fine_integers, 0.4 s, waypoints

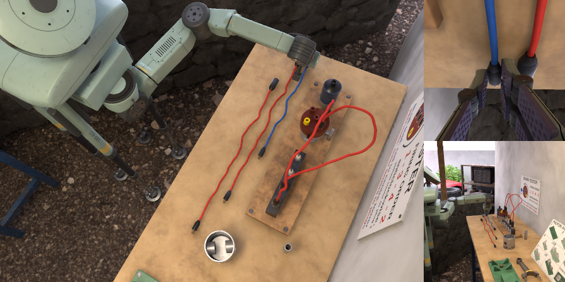R 692 472 33, 1 49 -87, -100 0 -1, 15. Camera 860 -307 1145, -28 28 -92, 87 48 -11
69185,47169,3289,-19307,19274,4890,1548

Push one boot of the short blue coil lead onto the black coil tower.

70738,45178,10804,-20974,17751,-756,743
